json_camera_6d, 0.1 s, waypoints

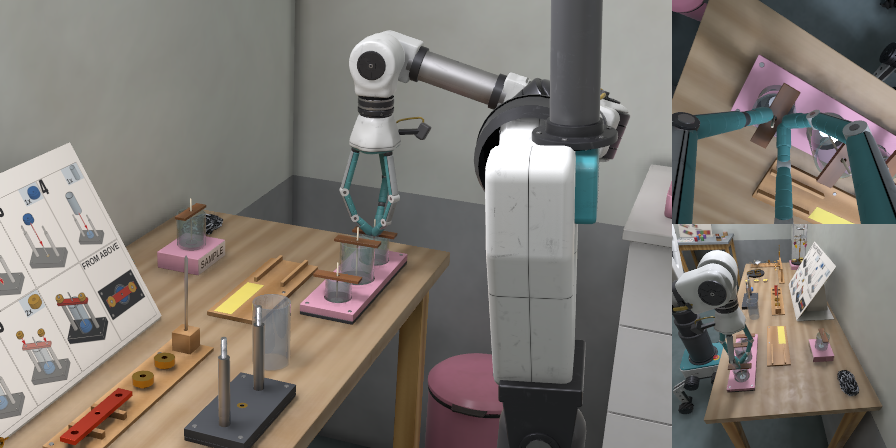R 64 8 1861, 0 93 36, -37 34 -87, 7, tips 0 -20 198, 3 2 199, -5 2 199. Base. Camera 755, 3 -93 -36
{"arm": {"position": [0.064, 0.008, 1.861], "rotation": [0.930, 0.137, -0.342, -0.369, 0.335, -0.867], "gripper": 0.007, "thumb": [0.000, -0.020, 0.198], "index": [0.003, 0.002, 0.199], "middle": [-0.005, 0.002, 0.199]}, "base": [0.000, 0.000, 0.000]}

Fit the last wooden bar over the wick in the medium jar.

{"arm": {"position": [0.064, 0.008, 1.861], "rotation": [0.930, 0.137, -0.340, -0.366, 0.333, -0.869], "gripper": 0.009, "thumb": [0.000, -0.022, 0.198], "index": [0.012, 0.007, 0.198], "middle": [-0.013, 0.007, 0.198]}, "base": [0.000, 0.000, 0.000]}
